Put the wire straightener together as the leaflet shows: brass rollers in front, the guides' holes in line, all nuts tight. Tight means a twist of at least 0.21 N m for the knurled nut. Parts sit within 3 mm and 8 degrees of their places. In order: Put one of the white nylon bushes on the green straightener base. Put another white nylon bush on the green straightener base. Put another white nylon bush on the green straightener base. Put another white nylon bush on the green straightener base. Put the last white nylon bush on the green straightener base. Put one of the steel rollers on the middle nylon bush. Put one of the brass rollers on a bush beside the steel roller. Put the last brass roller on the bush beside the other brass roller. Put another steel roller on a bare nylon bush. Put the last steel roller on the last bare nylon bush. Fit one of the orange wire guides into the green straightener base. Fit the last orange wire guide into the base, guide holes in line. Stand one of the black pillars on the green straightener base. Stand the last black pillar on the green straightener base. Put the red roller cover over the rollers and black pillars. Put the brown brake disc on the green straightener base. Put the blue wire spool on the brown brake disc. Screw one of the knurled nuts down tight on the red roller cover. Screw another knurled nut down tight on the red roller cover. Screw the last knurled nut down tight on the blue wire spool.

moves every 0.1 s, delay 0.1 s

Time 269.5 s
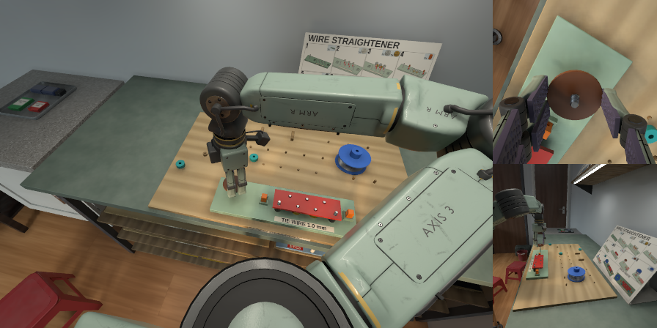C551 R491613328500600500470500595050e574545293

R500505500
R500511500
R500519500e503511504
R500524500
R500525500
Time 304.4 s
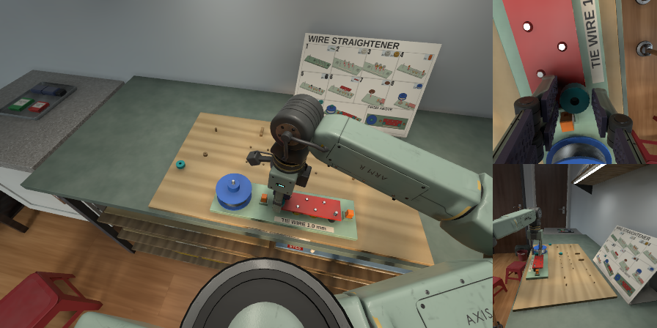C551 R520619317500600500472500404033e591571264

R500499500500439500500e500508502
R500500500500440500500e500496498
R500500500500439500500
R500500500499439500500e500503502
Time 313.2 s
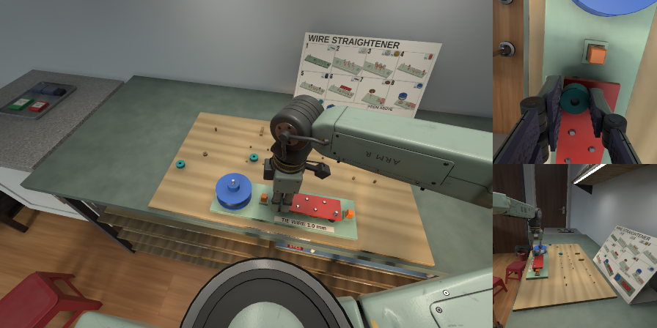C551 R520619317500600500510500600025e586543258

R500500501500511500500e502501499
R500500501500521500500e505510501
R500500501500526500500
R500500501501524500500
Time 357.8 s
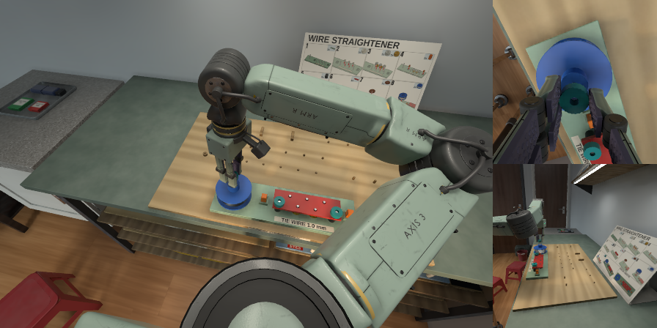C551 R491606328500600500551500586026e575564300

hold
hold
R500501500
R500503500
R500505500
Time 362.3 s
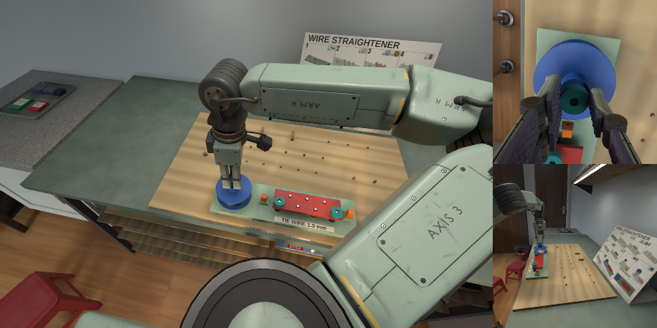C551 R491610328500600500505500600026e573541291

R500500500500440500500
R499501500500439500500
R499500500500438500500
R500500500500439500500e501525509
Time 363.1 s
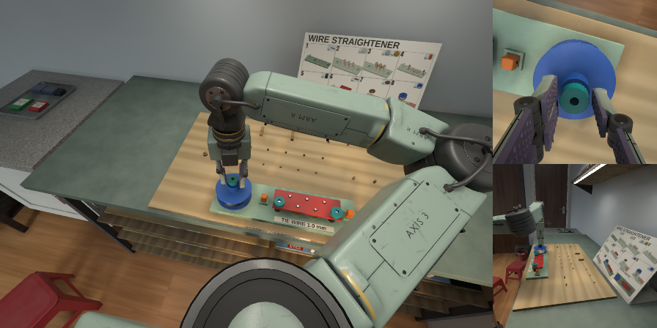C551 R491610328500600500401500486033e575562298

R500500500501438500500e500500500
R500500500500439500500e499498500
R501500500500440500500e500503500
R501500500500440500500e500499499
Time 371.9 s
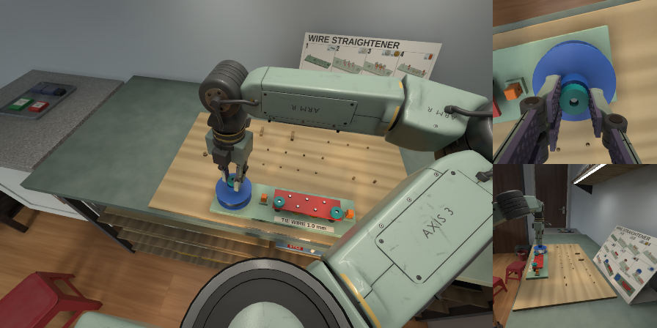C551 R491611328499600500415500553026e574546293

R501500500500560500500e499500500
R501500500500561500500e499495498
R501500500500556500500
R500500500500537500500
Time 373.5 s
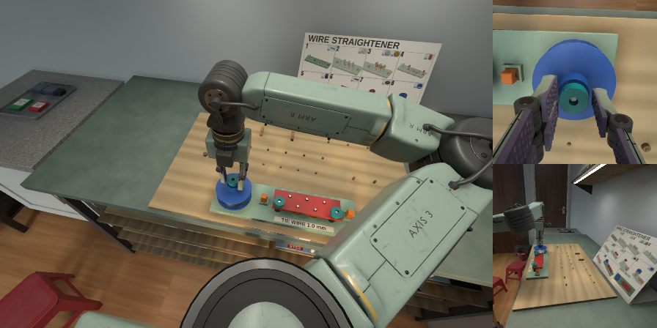C551 R491610328500600500400500508033e575559298

R500501500500439500500e500503501
R500500499500439500500
R500500499500439500500e501500499
R500500500500438500500
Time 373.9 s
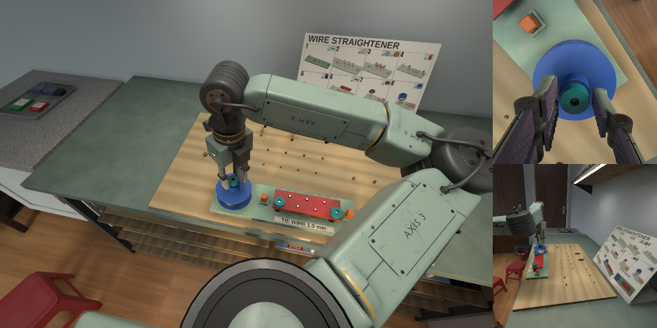C551 R491611328500600500432500427033e575564299

R500500500500439500500e501495498
R500500500500438500500
R501500500500440500500e500498499
R500500500500439500500e500497499
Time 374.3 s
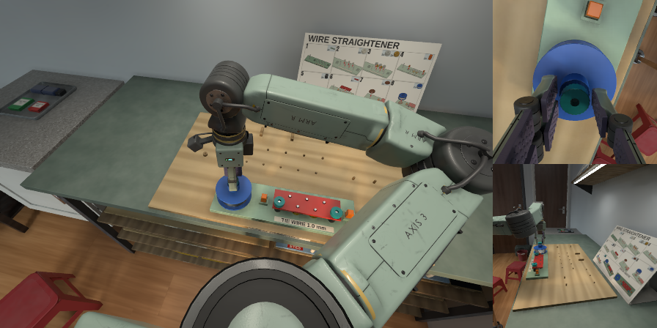C551 R491611328500600500515500401033e575563299

R500500500500439500500e498499501
R500500500500440500500e499498500
R500500501500440500500
R500500500500439500500e500497499
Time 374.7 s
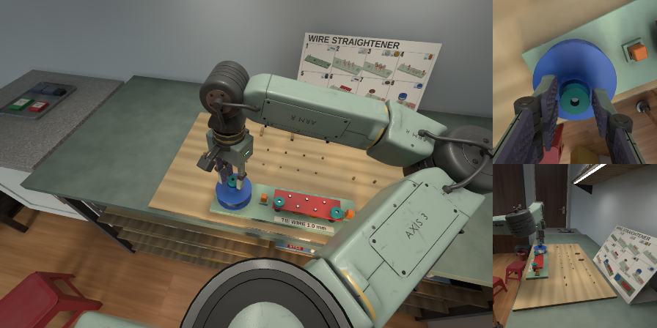C551 R491611328500600500586500449033e575563298

R500500500500438500500
R501500500500439500500e500494498
R500500500500447500491e500496499
R500500500500489500500
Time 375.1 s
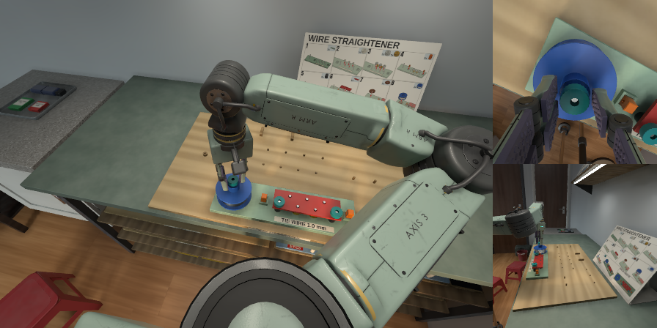C551 R491611328500600500594500535033e575563298

R500500500500534500500
R500500500500557500500
R500500500500561500500
R500500500500560500497e498472490
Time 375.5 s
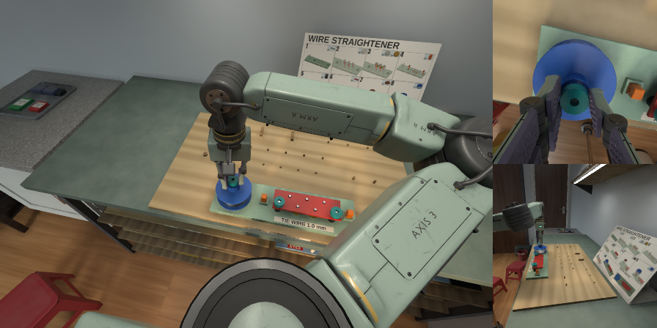C551 R491611328500600500599500489026e576557297

R500500500500560500500
R500500500500561500500
R500500500500561500500e498492498
R500500500500560499500e501503502
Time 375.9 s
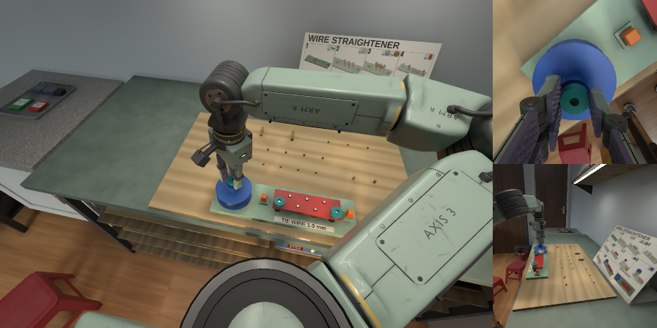C551 R491611328500600500553500415026e574546292

R500500500500560500500e500502501
R500500500500561500500e499499500
R500500500500561500500e499498500
R500500500500561500500e500503501
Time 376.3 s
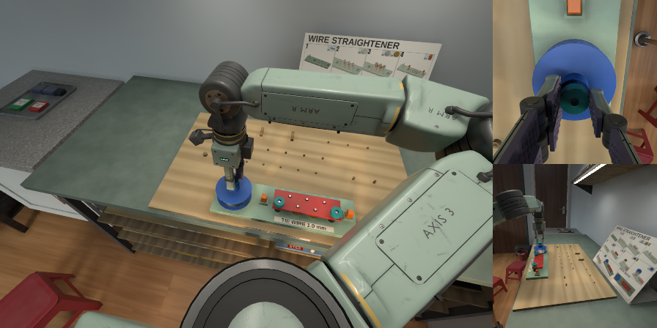C551 R491611328500600500468500405026e574546293

R500500500500561500500e499499500
R500500500500560500500e499501501
R500500500500562500500e499498500
R500500500500561500500e499503502
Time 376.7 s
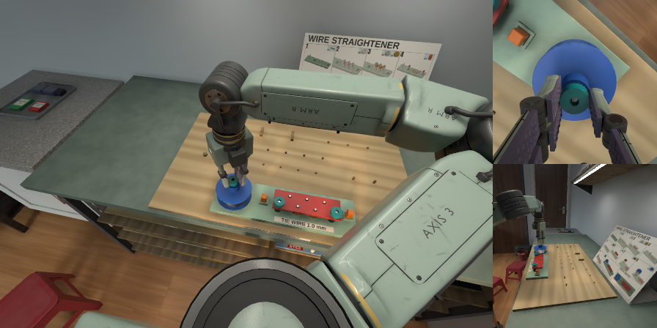C551 R491611328500600500406500465026e574546293

R500500500500562500500e499497499
R500500500500560500500e499501501
R500500500500562500500e499496499
R500500500500560500500e500501501
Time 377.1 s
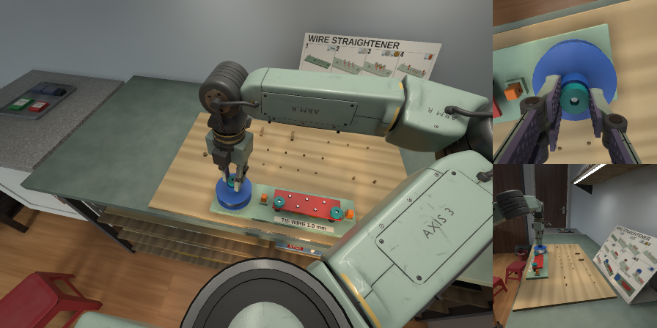C551 R491611328500600500415500552026e574546293

R500500500500561500500e498495499
R500500500500561500500
R500500500500558500500
R500500500500537500500
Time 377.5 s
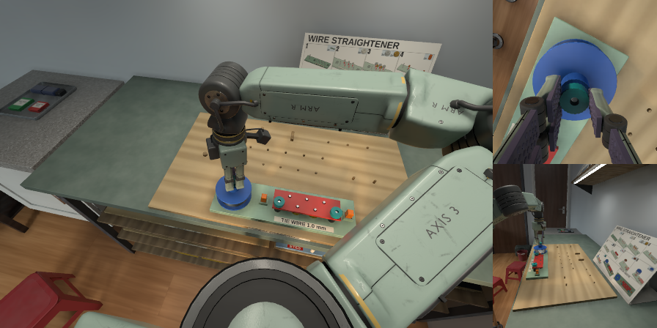C551 R491611328500600500486500599026e574543292

R500500500500514500500
hold
hold
R499500500500475500507e504515506
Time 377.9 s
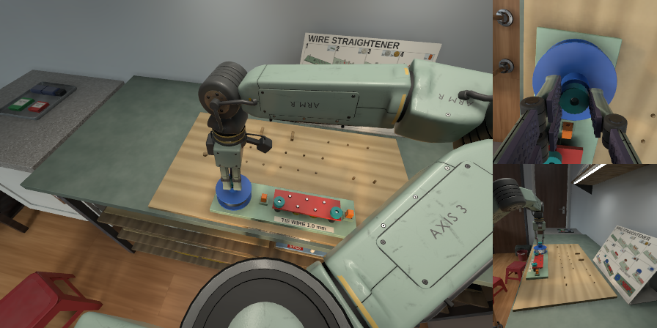C551 R491611328500600500508500600026e572538290

R499500500500450500500
R499500500499439500500
R500500500500439500500
R500500500500439500500e503528510
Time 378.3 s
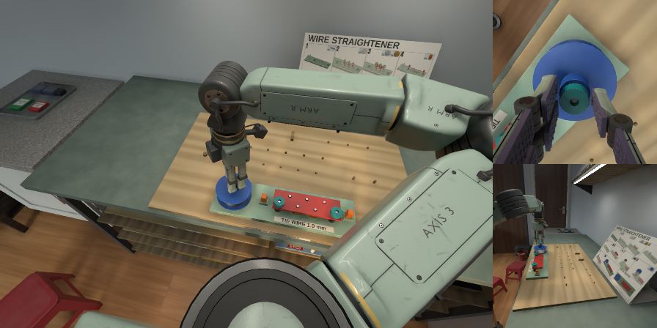C551 R491611328500600500443500582033e574546293

R500500500500440500500
R500500500500439500500
R500500500500438500500
R499500500500439500500
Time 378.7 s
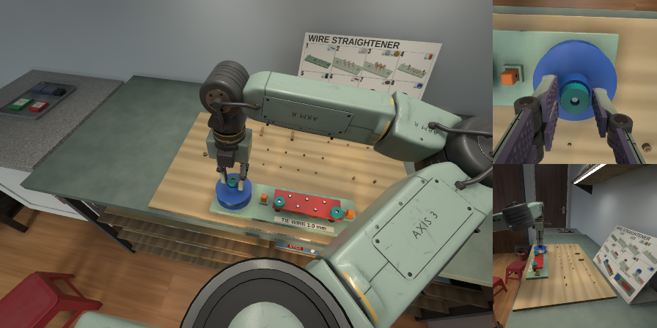C551 R491611328500600500400500507033e576557296

R500501500500440500500
R500501500500439500500e501505501
R500500500500440500500
R500499500500440499500e500495500
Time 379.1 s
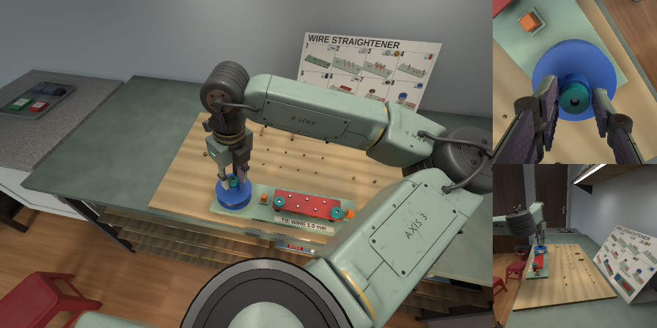C551 R491611328500600500432500427033e575563298

R500500500500439500500
R500500500500438500500e501495498
R500500499500439500500e500498499
R501500500500439500500e500498499
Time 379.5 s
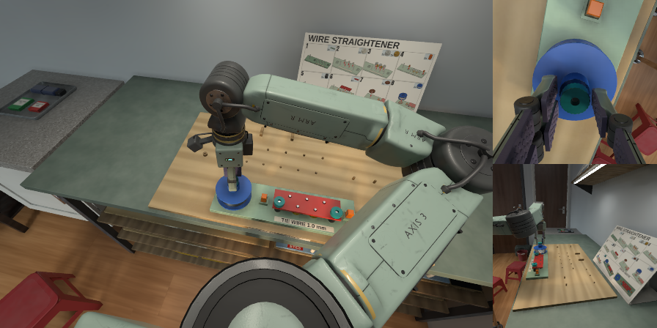C551 R491611328500600500514500401033e575563299

R500500500500439500500e500500500
R500500500500440500500e500503501
R500500500500438500500e499498500
R500500501500439500500
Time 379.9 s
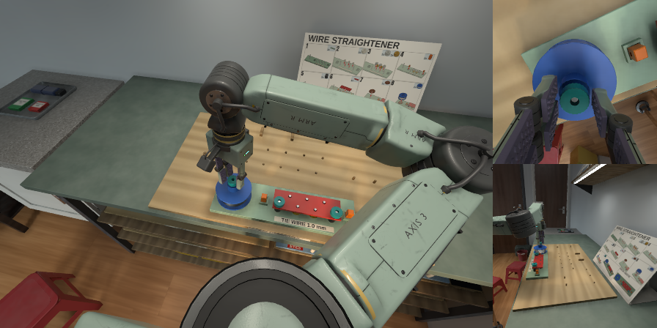C551 R491611328500600500587500450033e575563299

R501500501500439500500e500501500
R500500500500440500500e500497499
R500500500500447500481
R500500500500487500500
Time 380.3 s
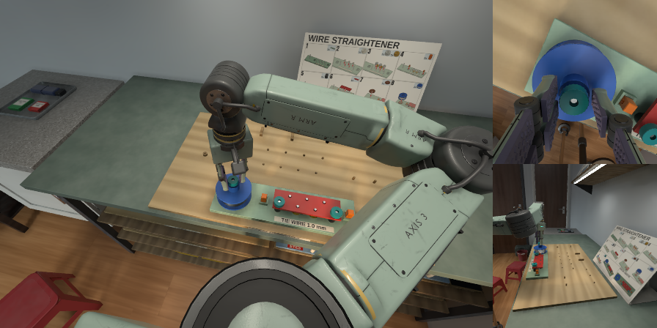C551 R491611328500600500594500534033e575563298

R500500500500531500500
R500500499500553500500
R500500499500557500500
R500500499500557500500
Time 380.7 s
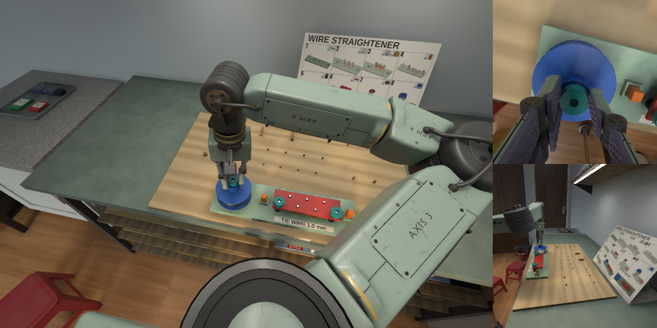C551 R491611328500600500600500493026e576560297

R499500499500558500500
R499500500500557500500
R499500500500558500500
R499500500500559500500e498485495
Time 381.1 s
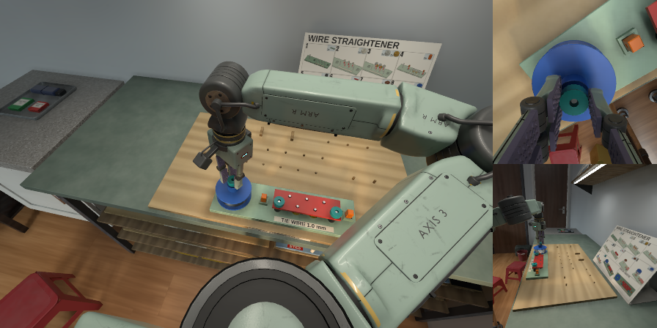C551 R491611328500600500561500421025e575551294

R499500500500559500500e499491497
R499500500500559500500e499500501
R499500501500558500500e499499501
R499500501500557500500e501502501
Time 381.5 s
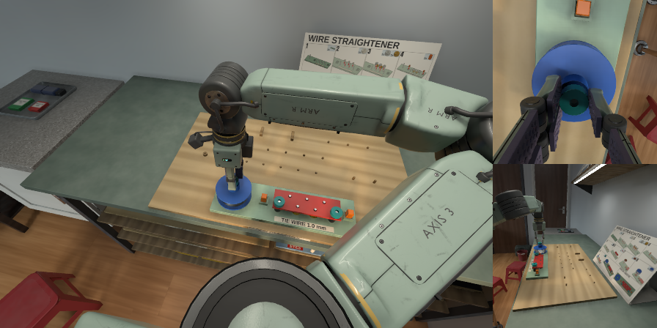C551 R491611328500600500480500402025e574546293

R499500501500558500500e499498500
R499500501500557500500e500501501
R499500501500557500500e500499500
R500500501500558500500e501503501
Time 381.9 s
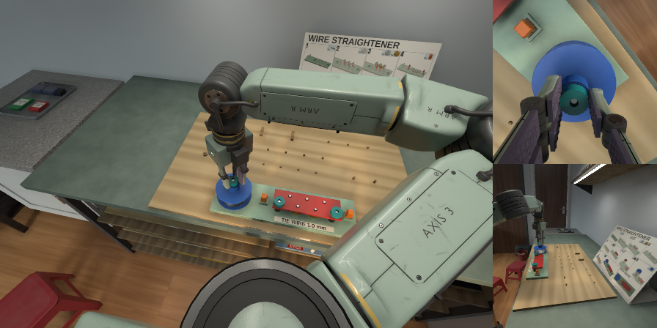C551 R491611328500600500414500450025e574546293

R500500501500559500500e500499500
R500500501500558500500e500502501
R500500501500557500500e500499499
R500500501500557500500e500503501
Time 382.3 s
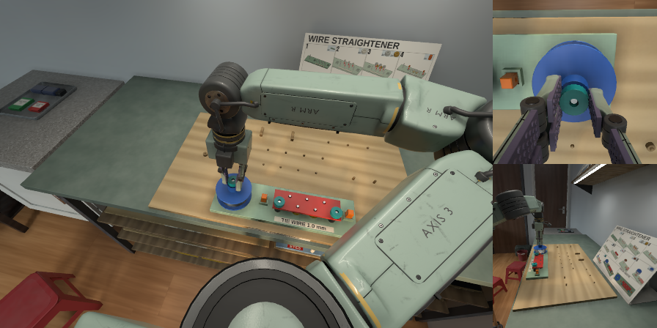C551 R491611328500600500405500532025e574547293

R501500501500559499500e501498499
R501500501500559499500e499496499
R501500500500555499500e500497499
R500500500501536500500
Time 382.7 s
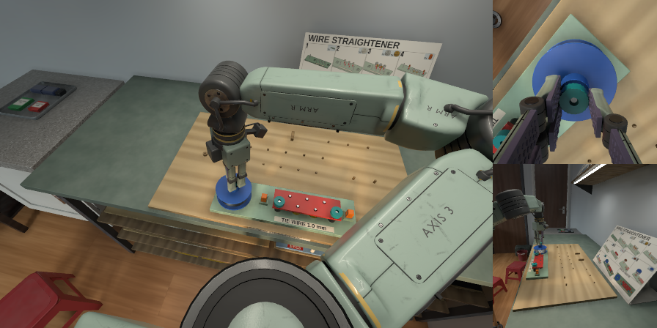C551 R491611328500600499460501592026e574546293

hold
R499500500500503500500
hold
hold
R499500500500510500500
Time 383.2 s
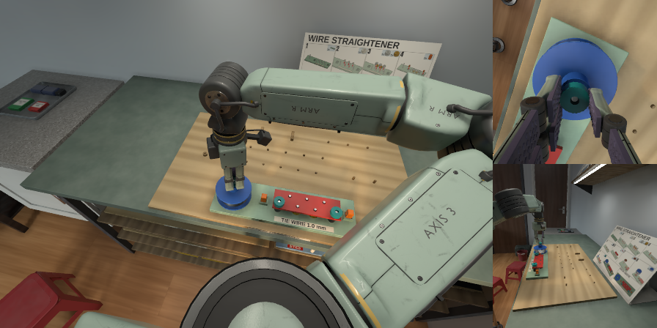C551 R491611328500600500481500598025e574545292

R499500500500520500500e498494499
R499500500500524500500
R499500501500523501500
R499500501500516501500
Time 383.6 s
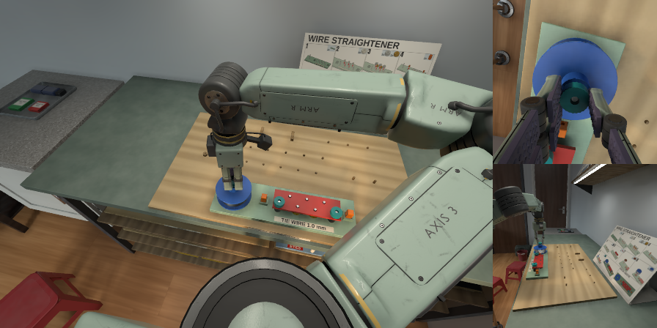C551 R491611328501600500502500600025e573543292

hold
hold
R499500501500502500510
R499500501500501500507
